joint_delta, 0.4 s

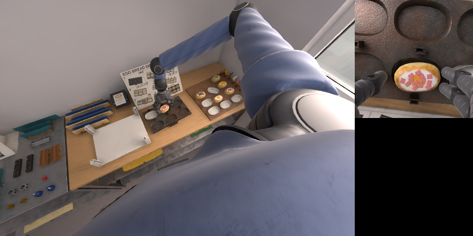R joints 84 43 -115 110 -64 -14 62, 643 -237 46, 0 0 -100, -4 100 0, 95, tips 0 -59 177, 15 58 178, -15 58 178. Torso joints 900. Base. Head -31 60. Camera 115 -41 848, 42 -25 -87, -51 -86 0

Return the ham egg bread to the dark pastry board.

R495499500495504498496499t500502500i500498500m500498500 B500500500
